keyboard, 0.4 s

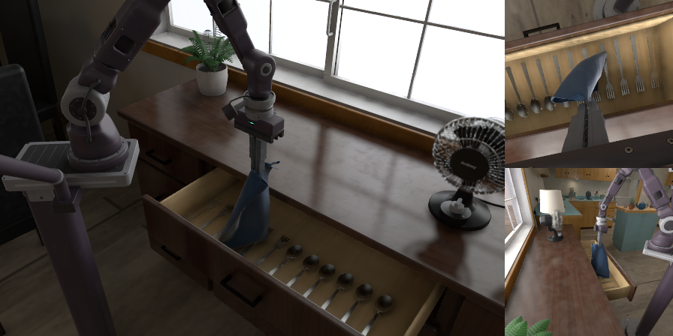R 15 583 852, -1 100 0, -76 -1 65, 2. Camera 856, 0 57 82, 100 0 0

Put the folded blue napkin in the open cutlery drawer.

> d42 f62 s38 x2
